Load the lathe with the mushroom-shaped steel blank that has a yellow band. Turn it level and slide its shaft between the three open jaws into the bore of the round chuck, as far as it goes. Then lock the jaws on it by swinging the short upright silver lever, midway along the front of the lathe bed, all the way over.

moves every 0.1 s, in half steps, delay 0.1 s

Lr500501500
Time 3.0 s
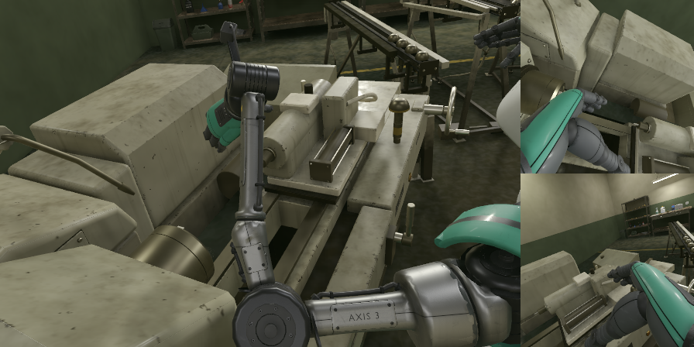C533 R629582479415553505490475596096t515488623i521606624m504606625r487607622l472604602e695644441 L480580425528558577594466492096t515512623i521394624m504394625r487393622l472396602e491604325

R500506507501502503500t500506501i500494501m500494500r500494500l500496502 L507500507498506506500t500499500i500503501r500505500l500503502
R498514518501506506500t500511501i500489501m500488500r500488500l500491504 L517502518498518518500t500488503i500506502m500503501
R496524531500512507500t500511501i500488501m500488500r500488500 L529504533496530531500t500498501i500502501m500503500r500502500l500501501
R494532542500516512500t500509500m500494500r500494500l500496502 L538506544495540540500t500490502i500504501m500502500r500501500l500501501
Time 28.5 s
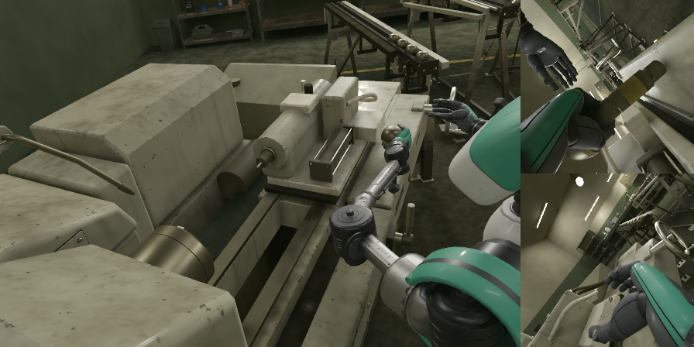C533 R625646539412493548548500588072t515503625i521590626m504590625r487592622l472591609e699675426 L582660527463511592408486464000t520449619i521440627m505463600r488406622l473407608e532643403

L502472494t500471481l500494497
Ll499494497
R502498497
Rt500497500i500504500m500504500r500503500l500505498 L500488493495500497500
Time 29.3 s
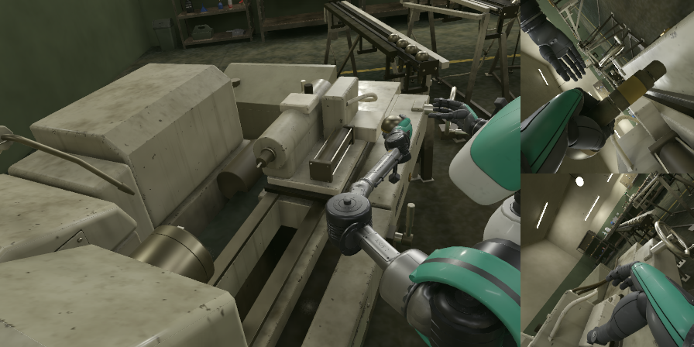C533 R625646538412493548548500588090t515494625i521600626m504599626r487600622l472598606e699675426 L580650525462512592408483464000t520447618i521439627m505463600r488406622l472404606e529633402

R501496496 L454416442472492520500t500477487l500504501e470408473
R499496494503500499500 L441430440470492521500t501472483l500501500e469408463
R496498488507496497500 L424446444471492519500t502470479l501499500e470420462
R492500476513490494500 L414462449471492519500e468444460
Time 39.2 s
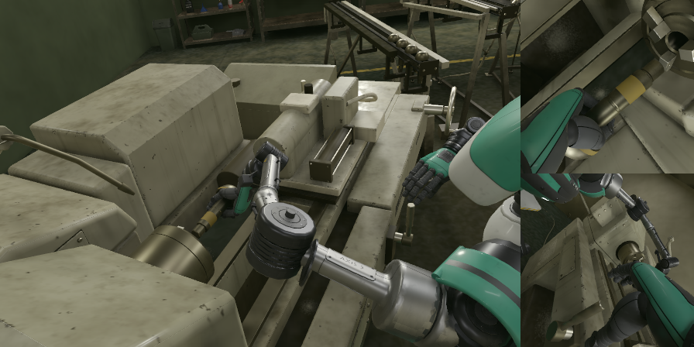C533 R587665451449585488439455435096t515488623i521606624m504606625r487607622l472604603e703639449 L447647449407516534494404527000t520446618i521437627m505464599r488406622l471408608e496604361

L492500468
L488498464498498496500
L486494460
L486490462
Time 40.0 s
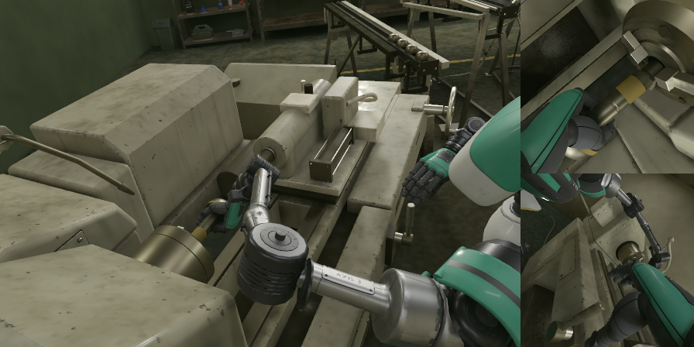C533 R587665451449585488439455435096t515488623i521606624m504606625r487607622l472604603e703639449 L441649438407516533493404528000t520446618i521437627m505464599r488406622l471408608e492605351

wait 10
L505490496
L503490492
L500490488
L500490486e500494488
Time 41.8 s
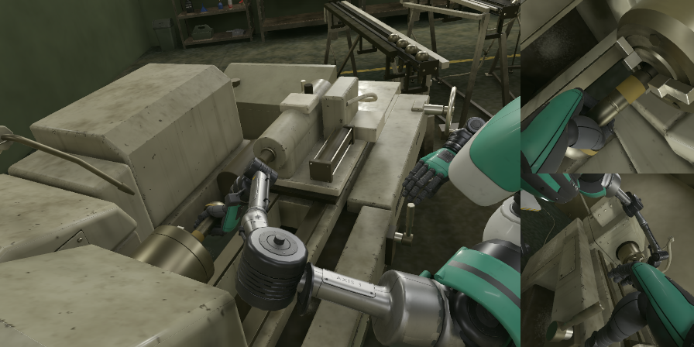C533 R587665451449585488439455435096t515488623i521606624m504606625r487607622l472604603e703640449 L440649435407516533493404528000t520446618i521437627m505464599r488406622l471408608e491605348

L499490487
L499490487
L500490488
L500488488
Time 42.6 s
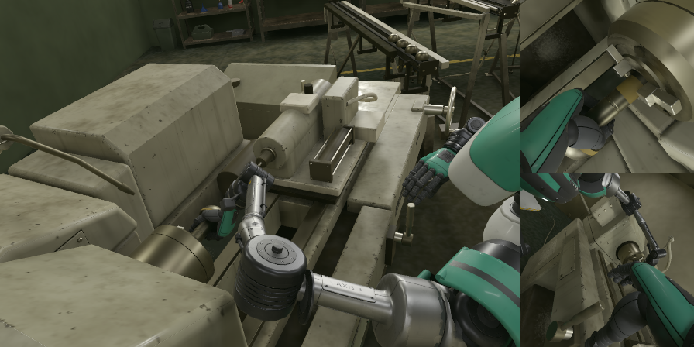C533 R587665451449585488439455435096t515488623i521606624m504606625r487607622l472604603e703640449 L437649431407516532493404528000t520446618i521437627m505464599r488406622l471408608e491605344

L500490488
L499490487
L500490488
L500490488
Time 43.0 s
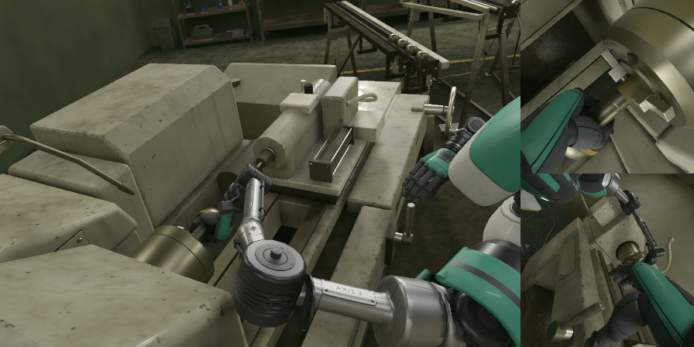C533 R587665451449585488439455435096t515488623i521606624m504606625r487607622l472604603e703640449 L436649429407517532493404528000t520446618i521437627m505464599r488406622l471408608e490606342

L500490488
L499490487
L500488488
L500490488
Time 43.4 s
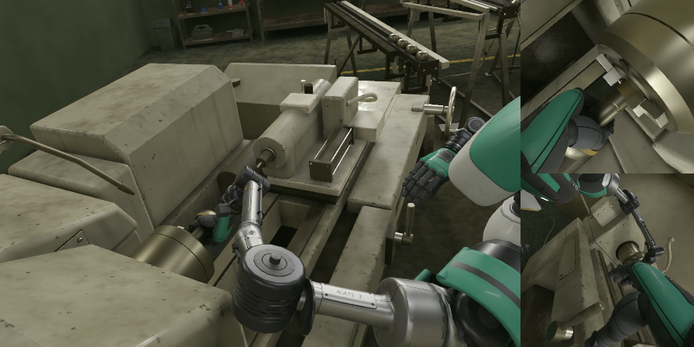C533 R587665451449585488439455435096t515488623i521606624m504606625r487607622l472604603e703640449 L435649427407517532493404528000t520446618i521437627m505464599r488406622l471408608e490606340

L500490488
L500490488
L502488489
hold
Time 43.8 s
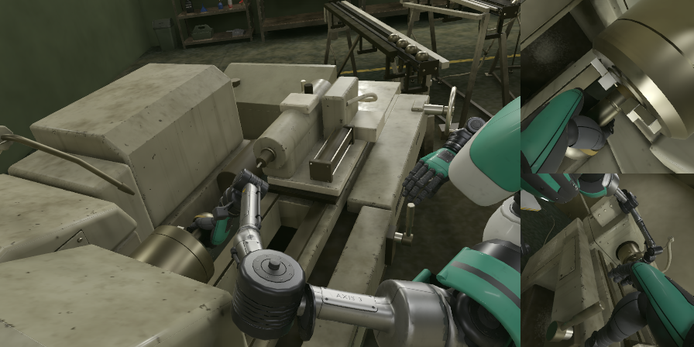C533 R587665451449585488439455435096t515488623i521606624m504606625r487607622l472604603e703640449 L434649425407517533493404528000t520446618i521437627m505464599r488406622l471408608e490606338

L505490496
hold
hold
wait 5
Lt494508504i500501500m500496508r500494500l500495498
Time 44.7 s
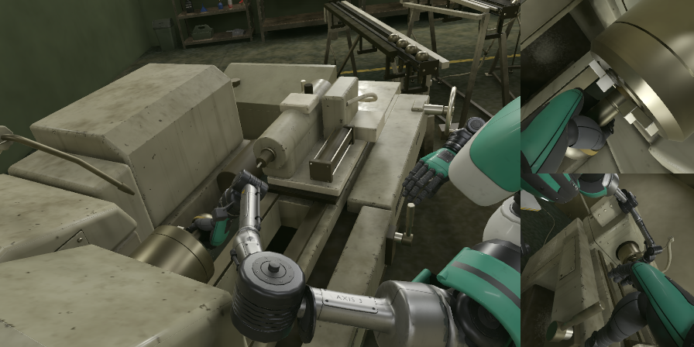C533 R587665451449585488439455435096t515488623i521606624m504606625r487607622l472604603e703640449 L434649424407517532493404528000t520446618i521437627m505464599r488406622l471408608e489607337

Lt491526506i500486501m499489511r500488498l500490496
Lt491527505i499481501m499489511r500488498l502491496
Lt489537504i500481500m499488510r500490498l503492496
L504498498502500501500t491538501i500481499m500486509r499494499l504494496
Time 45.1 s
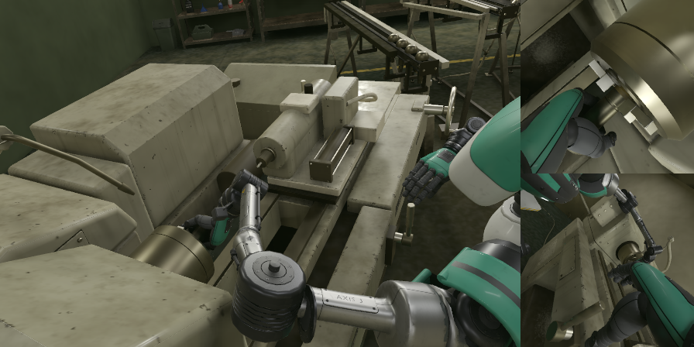C533 R587664451449585488439455435096t515488623i521606624m504606625r487607622l472604603e703640449 L434648424407517532493404528020t512469624i520419628m504450612r487394620l470397603e490607337

Lt494530500i500482497m502485508r499495500l502494496
Lt496524497i501482496m504485507r500495500l499495496
Lt497516496m502484506l495495497
Li501496499m499483505r500497500l492497498
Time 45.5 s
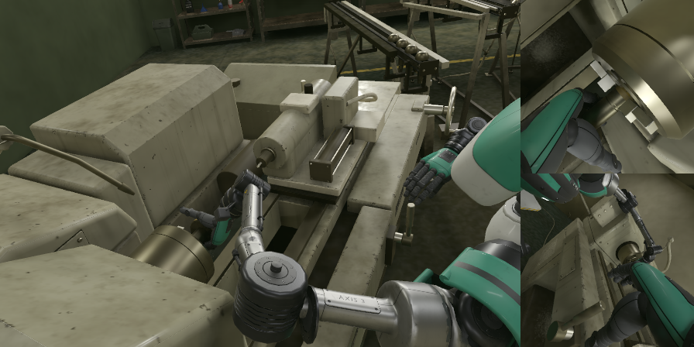C533 R588664451449585488439454435096t515488623i521606624m504606625r487607622l472604603e703639449 L435648424407515533494404527077t504507623i521397625m507432622r487387619l472390598e490607337

Lt499506498i500499500m497482503l491498498
L498502499i500501500m498482502l493501500
Lm499482501r500503500l500504503
Lm499482499r500504500l505503502
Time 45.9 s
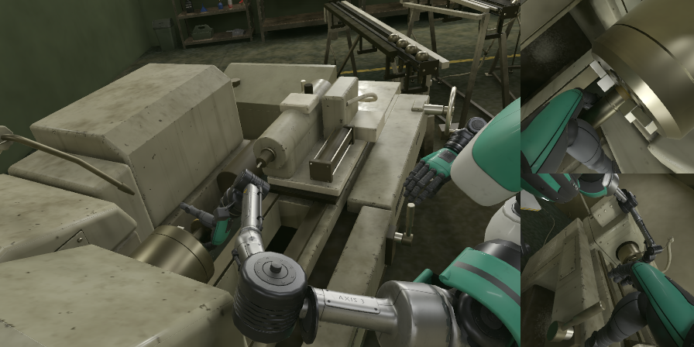C533 R588665451449585488439454435096t515488623i521606624m504606625r487607622l472604603e703640449 L435648424407515533494404528096t503515620i521397625m505410627r487383619l463390599e490607337

Lm499482498r500504500
R500500500 L505504496i500494498m500485497r500504501l504501501
R500506500 L524508489i500494498r500500501
R499514497 L540512497i500496499e503490502
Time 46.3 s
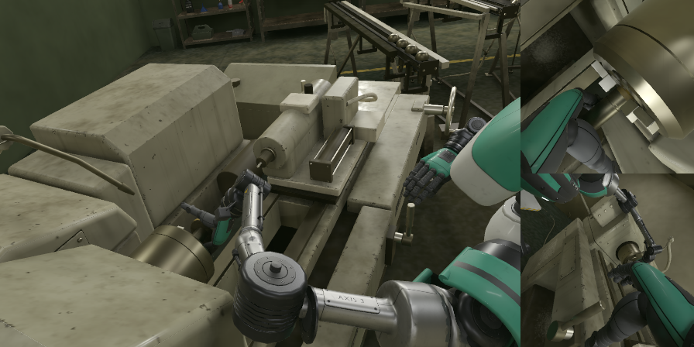C533 R588665451449585488439454435096t515488623i521606624m504606625r487607622l472604603e703640449 L436648424407515533494404528096t503515620i521396625m504389625r487389619l468393601e489607337

R499520497 L549512532i500497499r500498500
R501524498 L550508566i501494498m500499500
R502526501 L548506581i501494497r500499500
R502524501 L529496581503500499500i500493497
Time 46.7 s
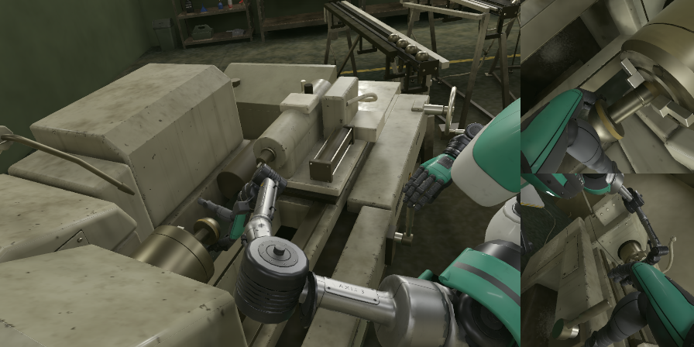C533 R588669450449585488439455435096t515488623i521606624m504606625r487607622l472604603e703640448 L446650432407515533494404528096t503515621i522390623m504386624r487387620l469393601e491605343

R500524500 L490488567508500495500i500495498
R499524497 L456480545512500493500i500497499
R499524497 L443480506510502495500
R498524499 L450486474507502497500
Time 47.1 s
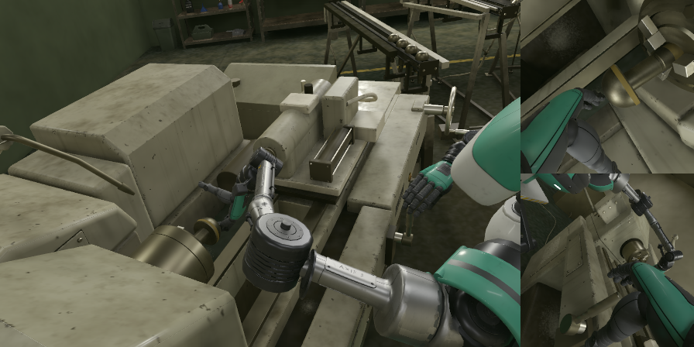C533 R588675450449585488439454435096t515488623i521606624m504606625r487607622l472604603e703640448 L442647445407517533490403522096t503515620i522386621m504386624r487386620l469393601e493605356

R501524498 L464490460e491496458
R503522499 L475492458502500501500
R502520501 L473494454i506499500
R497514498 L471496450i510499500
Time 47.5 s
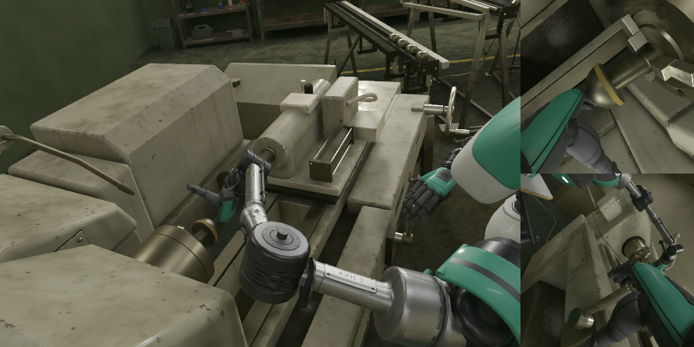C533 R589681451449585488439454435096t515488623i521606624m504606625r487607622l472604603e703640449 L437645440407516533489402518096t503515620i517387621m504386624r487386620l469393601e492605350

R497506498 L469498452i511498499
R498500499 L473502461i511497499
R500500500r500498500 Li510496497
R502500504 Li504493496
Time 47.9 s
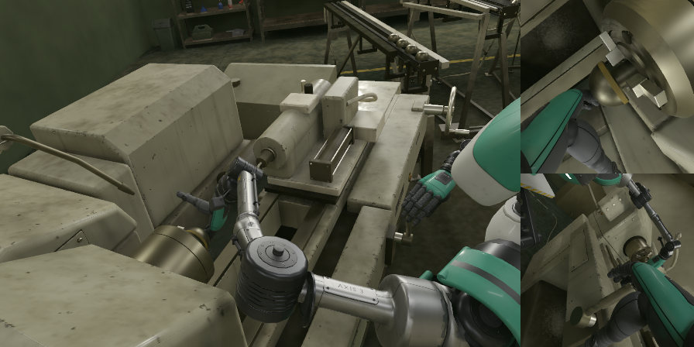C533 R588682451449585488439455435096t515488623i521606624m504606625r487607622l472604603e703639449 L432645432407517532489402519096t503515620i527387621m504386624r487386620l469393601e490606344

L503498502i497493496
Rr500501500 L503498502i490495497
Li492501500
R501498498 Li496503501
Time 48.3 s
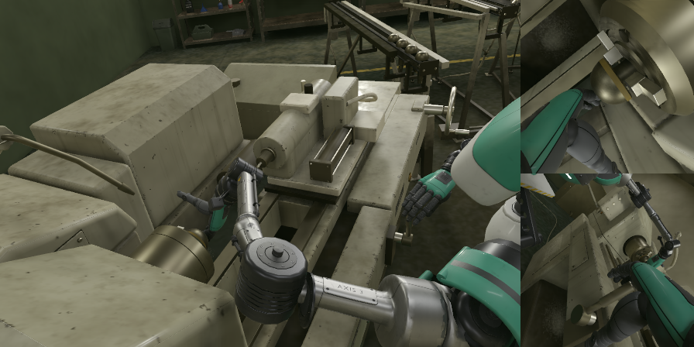C533 R588682452449585488439455435096t515488623i521606624m504606625r487609621l472604603e703639449 L433645433407516534490402520096t503515620i523384619m504386624r487386620l469393601e490606344

Rr501498501 L498500496i500502501
Rr501497501 L497498491
L496496488
L495496490
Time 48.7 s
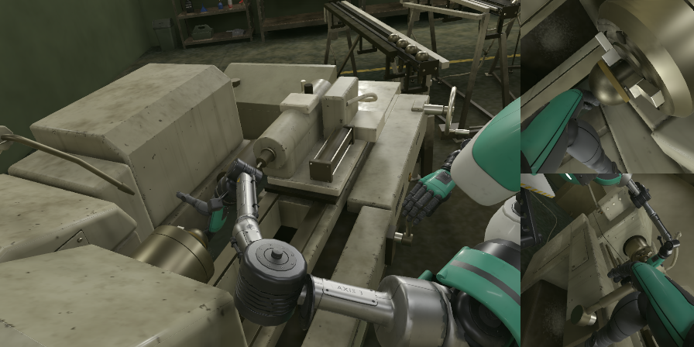C533 R588682452449585488439455435096t515488623i521606624m504606625r487608621l472604603e703640449 L432645432407516534490402520096t503515620i521389622m504386624r487386620l469393601e490606343

R500500500r500497500 L497498491
L495498490i502496498
L493498486i503494497
L491496485i505493496
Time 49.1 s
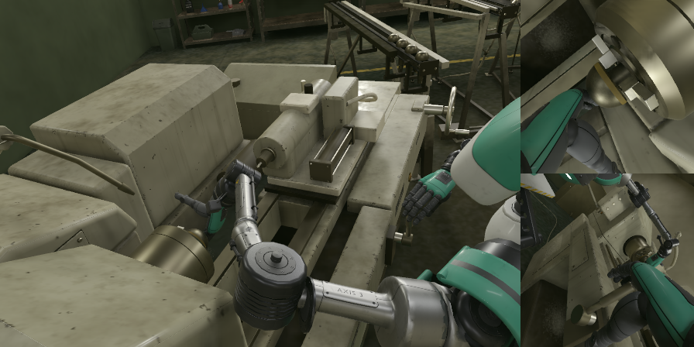C533 R588682452449585488439455435096t515488623i521606624m504606625r487607621l472604603e703639449 L432645431407516534490402519096t503515620i520388622m504386624r487386620l469393601e490606342

L490498482i507493497
Rr500497501 L489498476i509493497
L499502497i511493496
Rr500496502 L501504498497502501500i512495497
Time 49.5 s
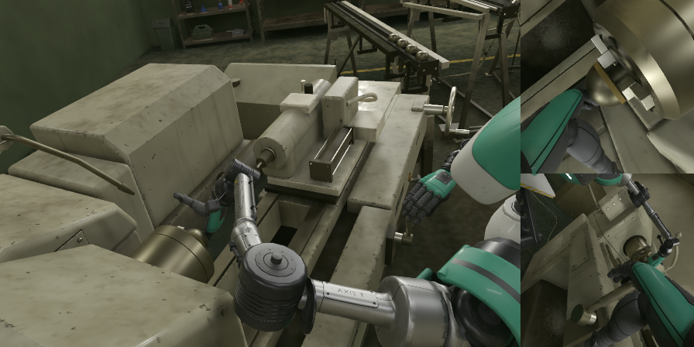C533 R588682452449585488439455435096t515488623i521606624m504606625r488608621l472604603e703639449 L431644431407516533489402518096t503515620i520385620m504386624r487386620l469393601e490607341

Li509500499
L497500493i502506503
Li497507504
L497500491i492507503
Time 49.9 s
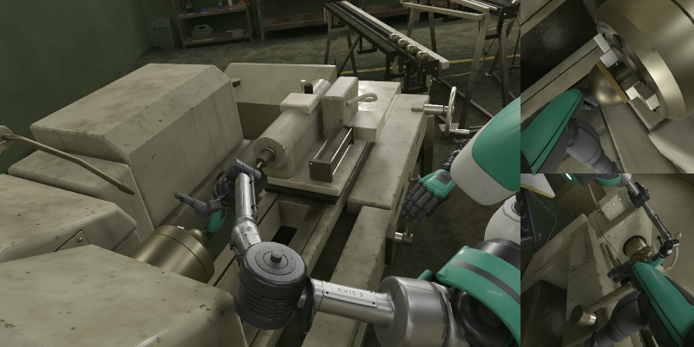C533 R588682452449585488439455435096t515488623i521606624m504606625r487607622l472604603e703639449 L432644431407516533489402518096t503515620i527385620m504386624r487386620l469393601e490607342

Li490507503
R507498512 Li492508502
R514498526 L498500496497502501500i498508503
R522500543 Li504503502
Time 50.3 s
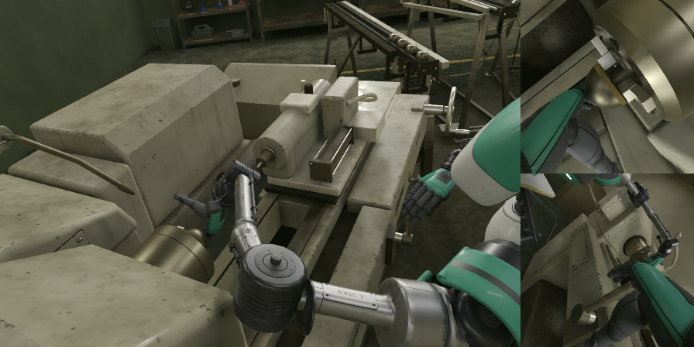C533 R589682453449585488439455435096t515488623i521606624m504606625r488609621l472604603e703640449 L432645430407516534489402518096t503515620i515394623m504386624r487386620l469393601e490607341

R528502556r500494502 L498500499i510500501
R530508560 Li511492497
R529514557 Li512487494
R528524552r500495501 Li511489495
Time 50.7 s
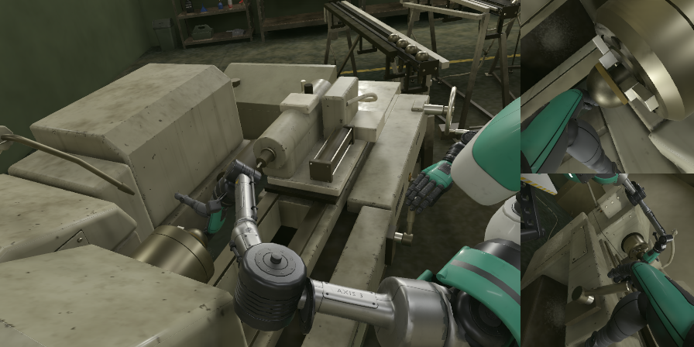C533 R595683464449585488439455435096t515488623i521606624m504606625r488607622l472604603e703640448 L432645431407516534489402519096t503515620i522393624m504386624r487386620l469393601e490607341

R526530548 Li508492496
R522534540 Li503493496
R517534533r501497501 Li497494496
R514530523m499495500 Li492497498
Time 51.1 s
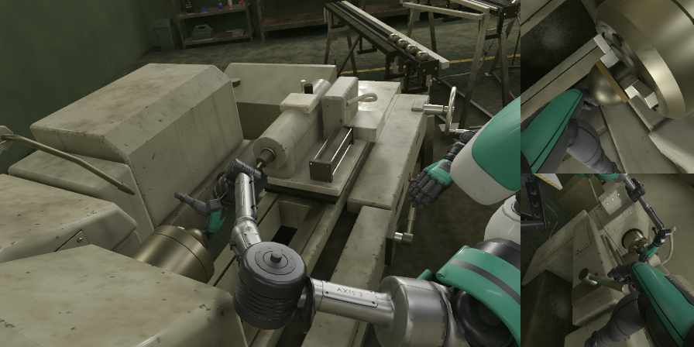C533 R600690474449585488439454435096t515488623i521606624m505610625r487605622l472604603e702639451 L432644431407516533489402518096t503515620i527384620m504386624r487386620l469393601e490607342

R509522515m499494501r501498501 Li489502501
R505512508m499493501r501499500 Li491507503
Rr501500500 Li497507504
Rm499492501 Li505507504
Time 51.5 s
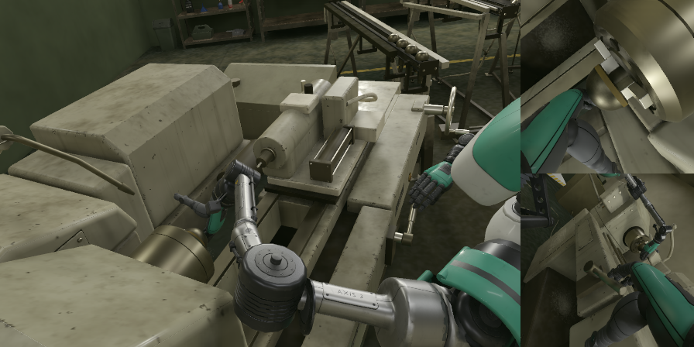C533 R602694477449585488439454435096t515488623i521606624m504610624r488604622l472604603e700637453 L432645430407517533489402519096t503515620i515385620m503386624r487386620l469393601e490607341

R500500500m499492502r501501500 Li510508504m501499500
Rm499491502 L499498497i510506503
R499504502r500502499 L498498496i510502501
R501506503m499491502 Li510498499
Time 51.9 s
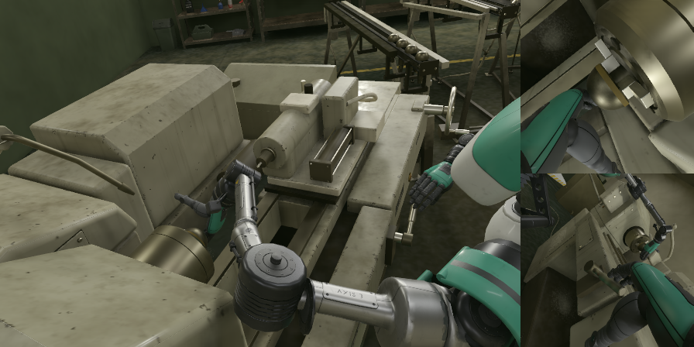C533 R602694477449585488439454435096t515488623i521606624m504608625r488605622l472604603e700637453 L432645431407516534489402519096t503515620i522393624m504385624r487386620l469393601e490607341

R501508503r499501499 L496498495497502501500i508494497
R502508501m500496501 Li503492496
R502508501 Li496493497
R502510501m501498500 Li490498499
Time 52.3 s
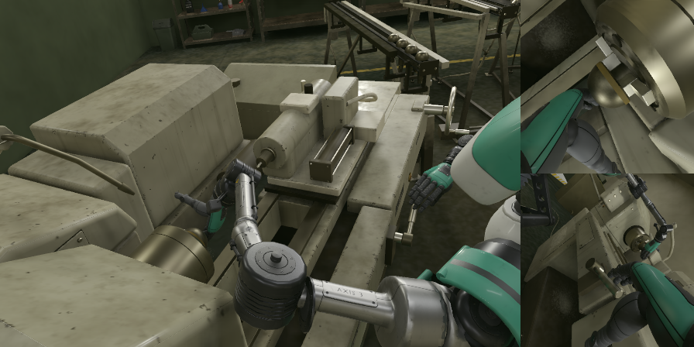C533 R602696478449585488439454435096t515488623i521606624m503604626r488607621l472604603e699636454 L432644431407516534490402519096t503515620i527386621m504385624r487386620l469393601e490607342

R501512503m501498500 Li489504502
R501514503 Li491508503
R501516503 L498500496i497508503
R500500500500500500500 L500500500500500500500i505507503
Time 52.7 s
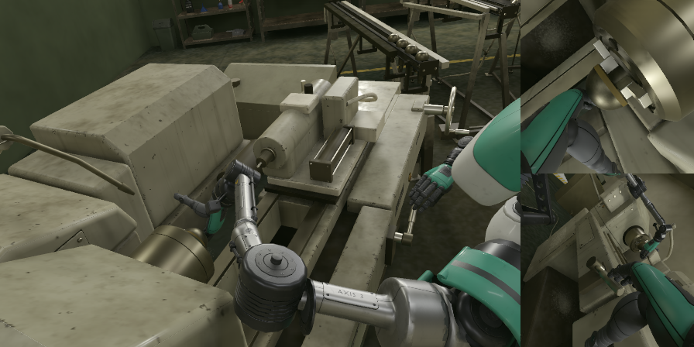C533 R603697479448585487440454435096t515488623i521606624m503609624r488607621l472604603e698635455 L432644430407516534490402519096t503515620i514389622m503385624r487386620l469393601e490607341

R498496496501500498500 Li510503502
Rm501492502 Li510500501
Li510497499
Rm501494502 Li511493497
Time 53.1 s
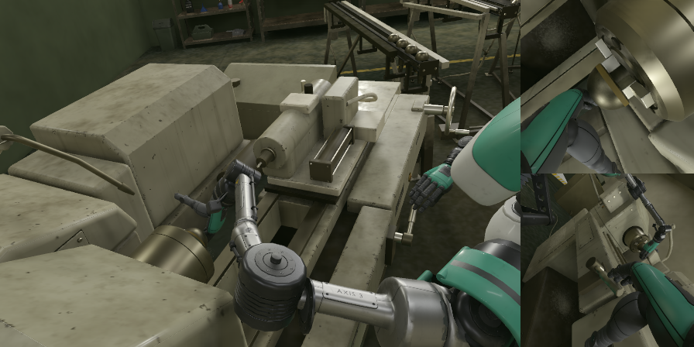C533 R602697478448584487440453435096t515487623i521606624m504607625r488607621l472604603e699635455 L432645431407516533489402519096t503515620i522392623m504385624r487386620l469393601e490607342

Li508489494
L496498495i503488494
R500492500502500497500m501493502 L503500507i495490494
R502478501 L516500527i489493496
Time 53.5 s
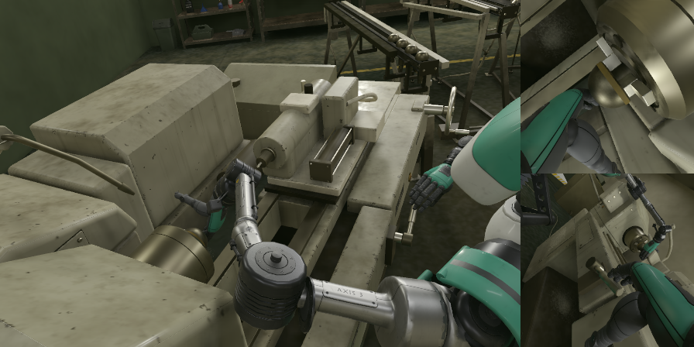C533 R602696478448585487440453435096t515487623i521606624m504607625r488607621l472604603e699635455 L432644431407516533490402518096t503515620i528383619m504385624r487386620l469393601e490607342

R502458504 L537494550i489500499
R503442509m500500499 L556482568i496504502
R507432512m499505498 L571466560i502505503e521476556
R505430510 L578452541i504503502e522468536
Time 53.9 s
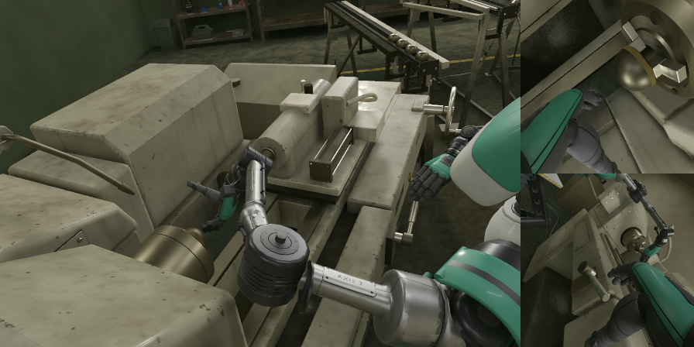C533 R603687480449585488439455435096t515488623i521606624m505601626r488607621l472604603e701638452 L441642442407517533489402519096t503515620i518385620m504385624r487386620l469393601e491605351

R505434508 L576444526
R503440507m500502500 L570446517
R503452507 L556454513
R501464506 L541466510
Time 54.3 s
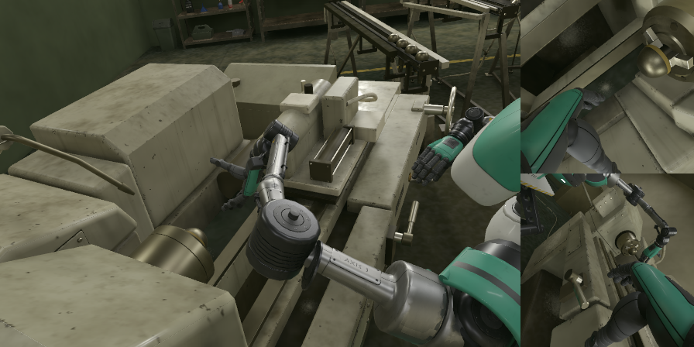C533 R604673482449585488439455435096t515488623i521606624m504606625r488607621l472604603e702639451 L457631448407516534490402519096t503515620i521387621m504385624r487386620l469393601e496599357

R501478503 L524480506
L511492502
L502498501
hold
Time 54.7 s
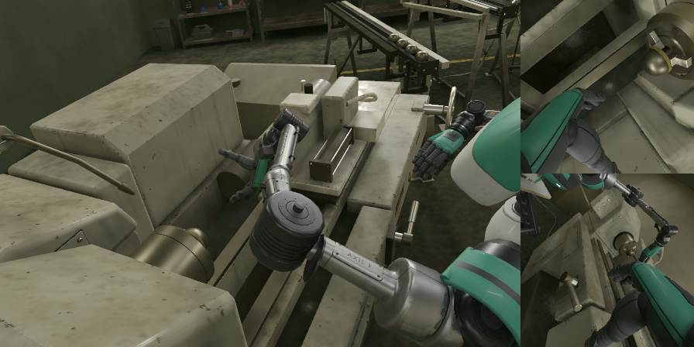C533 R604669482449585488439455435096t515488623i521606624m504607625r488607621l472604603e702639451 L461627449407516534490402519096t503515620i521387621m504385624r487386620l469393601e498597359

hold
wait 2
R499500502 L497502501
L494504501
R497500501
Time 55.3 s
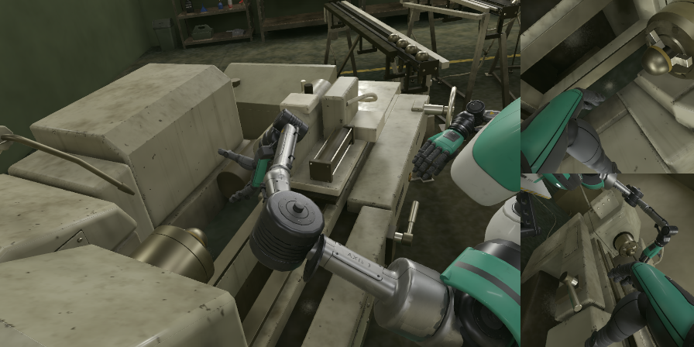C533 R604670483449585488439455435096t515488623i521606624m504607625r488607621l472604603e701639451 L461628449407516533489402519096t503515620i521387621m504385624r487386620l469393601e498597359

hold
hold
hold
hold
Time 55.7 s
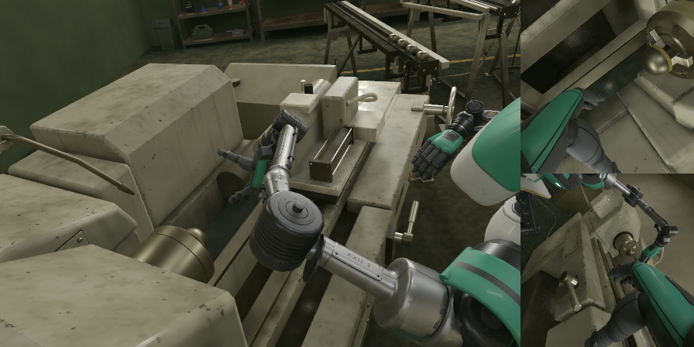C533 R604670483449585488439455435096t515488623i521606624m504607625r488607621l472604603e701638451 L460628449407516533490402519096t503515620i521387621m504385624r487386620l469393601e498597359

hold
hold
hold
hold
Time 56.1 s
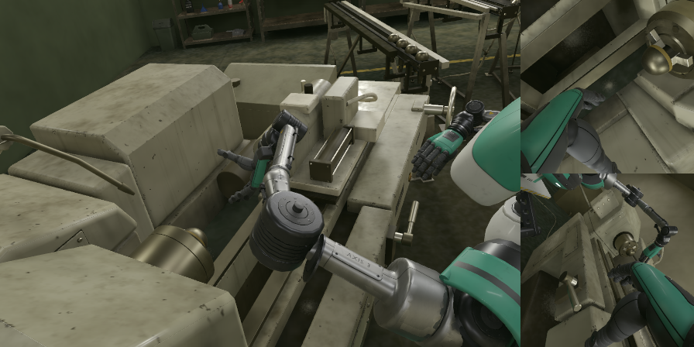C533 R604670483449585488439455435096t515488623i521606624m504607625r488607621l472604603e701638451 L460628449407516534490402519096t503515620i521387621m504385624r487386620l469393601e498597359

hold
